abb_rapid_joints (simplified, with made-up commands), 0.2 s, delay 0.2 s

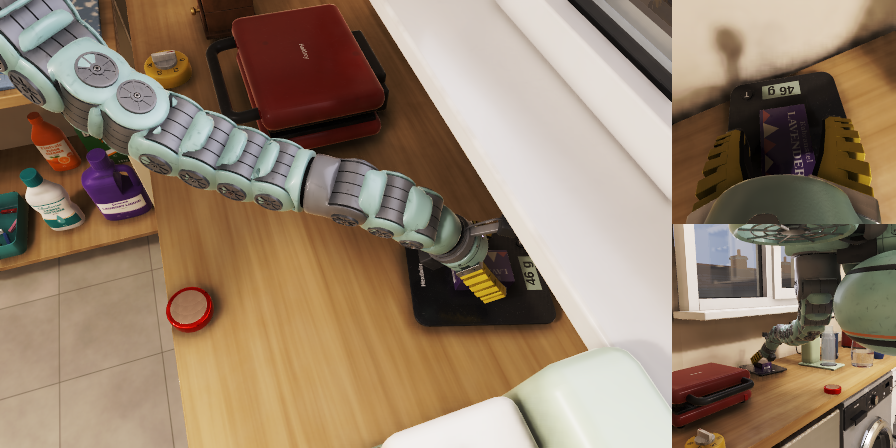R joints 46 20 -7 7 10 -16 156, 772 -311 54, 69 -20 -70, -28 -96 0, 69. Torso joints 687. Camera 429 -544 667, 20 51 -84, 95 -31 3
MoveAbsJ [46.5,20.2,-7.2,7.4,10.4,-16.0,155.7], v10, fine, tool0;
g_MoveTo 69.1;
Set_torso [687.1];

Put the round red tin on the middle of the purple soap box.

MoveAbsJ [46.8,16.1,-6.9,16.7,9.1,-24.6,155.5], v200, fine, tool0;
g_MoveTo 87.1;
